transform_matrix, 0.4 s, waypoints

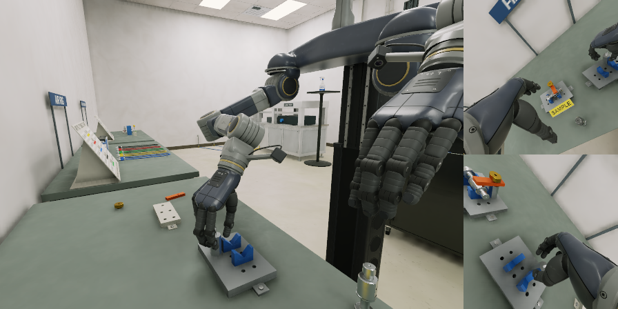R 491 104 913, 0 0 -100, 92 39 0, 31, tips 12 23 124, 23 69 125, 6 70 126, -10 40 66, -21 39 59. L 374 357 1078, 0 0 -100, -100 0 0, 96, tips 15 12 123, 21 -106 124, 4 -106 125, -13 -107 122, -28 -104 102. Base. Camera 660 498 1178, -44 -87 -21, -89 46 -2
right matrix: -0.391 0.921 -0.001 0.491 0.921 0.391 0.002 0.104 0.002 0.000 -1.000 0.913; gripper: 0.031; thumb: 0.012 0.023 0.124; index: 0.023 0.069 0.125; middle: 0.006 0.070 0.126; ring: -0.010 0.040 0.066; little: -0.021 0.039 0.059
left matrix: 0.000 -1.000 -0.003 0.374 -1.000 0.000 0.000 0.357 0.000 0.003 -1.000 1.078; gripper: 0.096; thumb: 0.015 0.012 0.123; index: 0.021 -0.106 0.124; middle: 0.004 -0.106 0.125; ring: -0.013 -0.107 0.122; little: -0.028 -0.104 0.102
base: 0.000 0.000 0.000

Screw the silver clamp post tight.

right matrix: -0.384 0.923 -0.001 0.493 0.923 0.384 -0.002 0.086 -0.001 -0.001 -1.000 0.912; gripper: 0.030; thumb: 0.016 0.024 0.124; index: 0.024 0.068 0.125
left matrix: 0.001 -1.000 -0.003 0.374 -1.000 -0.001 -0.003 0.358 0.003 0.003 -1.000 1.078
base: 0.000 0.001 0.001
